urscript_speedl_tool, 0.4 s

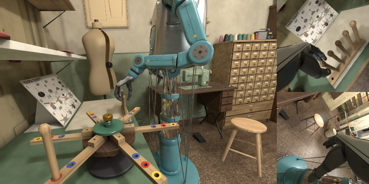R 215 250 1152, -3 96 -28, 100 4 3, 96, tips 15 -12 123, 21 106 124, 4 106 125. L -90 205 711, 0 100 0, 100 0 -5, 29, tips 15 -25 125, 23 -69 125, 7 -69 125. Base. Camera 329, -1 24 97, 100 5 0

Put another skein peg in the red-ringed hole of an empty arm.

speedl(in_tool([0.000, 0.000, 0.000, 0.00, 0.00, 0.00]), a=5) # right
rq_move(0) # right
set_thumb([0.000, 0.000, 0.000]) # right
set_index([0.000, 0.000, 0.000]) # right
set_middle([0.000, 0.000, 0.000]) # right
speedl(in_tool([-0.001, 0.001, 0.108, 0.00, 0.00, 0.00]), a=5) # left
rq_move(206) # left
set_thumb([0.000, -0.002, -0.002]) # left
set_index([0.000, 0.009, 0.000]) # left
set_middle([0.000, 0.007, 0.000]) # left
set_base([0.000, 0.000, 0.000])
